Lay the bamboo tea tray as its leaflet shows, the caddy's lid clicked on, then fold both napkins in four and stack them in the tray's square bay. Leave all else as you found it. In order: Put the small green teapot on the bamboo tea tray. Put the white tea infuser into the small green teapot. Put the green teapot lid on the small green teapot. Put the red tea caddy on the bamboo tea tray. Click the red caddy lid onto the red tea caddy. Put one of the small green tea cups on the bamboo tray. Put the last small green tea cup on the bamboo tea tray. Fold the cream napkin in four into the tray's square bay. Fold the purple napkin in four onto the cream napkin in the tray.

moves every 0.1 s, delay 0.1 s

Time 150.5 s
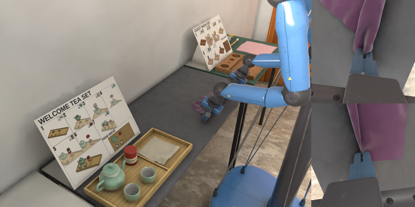C533 R603715611462592504422466553002e693635574 L561715548482593533578534448003e628635477

R500500500
hold
R500500500500500500533 L500499499500500500532
R500500500
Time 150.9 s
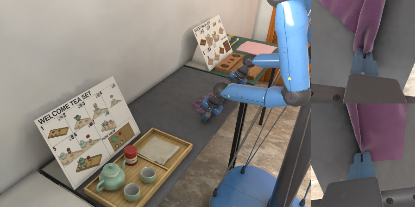C533 R603715611462592504422466553002e693635574 L561715548482593533578534448003e628635477

L500500500
hold
hold
hold
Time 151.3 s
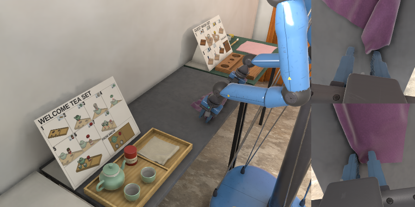C533 R603715611462592505423465553032e693635574 L560715549481592533578535448034e627635478

hold
hold
hold
R505497498 L504497496
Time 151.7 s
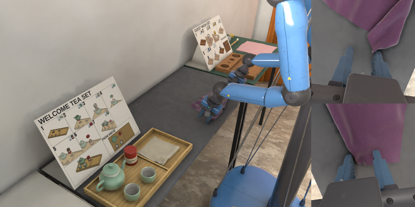C533 R603715611462592505422465553035e693635574 L561715548481592533578535448035e627635478

R508491497 L505491494
R509480498 L505480493
R508474498500500499500 L505475491
R497475496500499496500 L504480494496499497500
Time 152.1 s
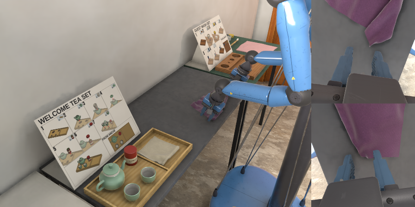C533 R607706610463593504422467553035e697633571 L563706545482593532578533447035e632633475

R484479493501497494500 L502487499491497494500
R475486491502492492500 L500491502489494491500
R472494490503487492500 L500493503488491490500
R471497490503484492500 L501493503488490491500
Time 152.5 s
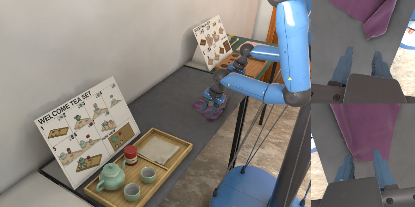C533 R596701606474596503412475539035e690637581 L564702545492599515587514452035e625636478

R473497490503484492500 L502492503489490492500
R473497489503485493500 L502492503490490493500
R474497488502484493500 L501492503492490495500
R473497489501484493500 L501493504496492497500
